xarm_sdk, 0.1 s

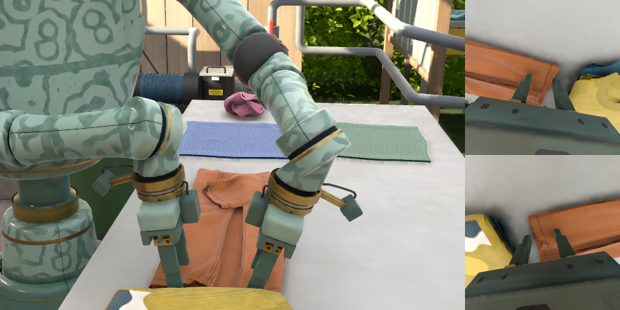R 455 78 832, 1 16 -99, -82 56 8, 46. L 522 169 832, -26 -20 -94, 79 -60 -9, 43. Base. Camera 1168 -237 1269, -82 46 -33, 49 87 0
right.set_servo_cartesian([454.8, 77.6, 831.9, 175.4, 7.9, -124.9])
right.set_gripper_position(357)
left.set_servo_cartesian([522.3, 169.1, 832.3, -174.6, 18.4, 54.5])
left.set_gripper_position(330)
base.move(0.0, 0.0, 0.0)

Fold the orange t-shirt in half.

right.set_servo_cartesian([456.1, 77.2, 825.4, 175.4, 7.9, -124.9])
left.set_servo_cartesian([524.7, 164.6, 826.7, -174.6, 18.3, 54.5])
